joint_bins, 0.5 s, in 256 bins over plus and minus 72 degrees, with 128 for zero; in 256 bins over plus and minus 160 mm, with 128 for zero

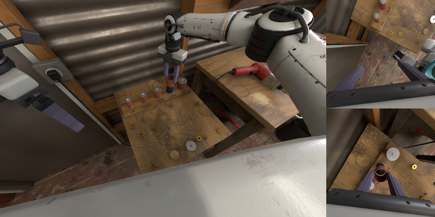R joints 97 16 -108 53 -75 81 83, 608 -156 872, 0 0 -100, -75 -66 0, 48. L joints 99 60 -80 121 -76 103 -157, 370 250 989, 0 0 -100, -64 -77 0, 128. Torso joints 318. Base. Head -12 55. Camera 141 -15 1276, 56 -12 -82, -21 -98 0

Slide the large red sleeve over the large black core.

126 127 126 127 128 126 155 90 128 128 128 128 128 128 128 255 128 128 128 128 128 128
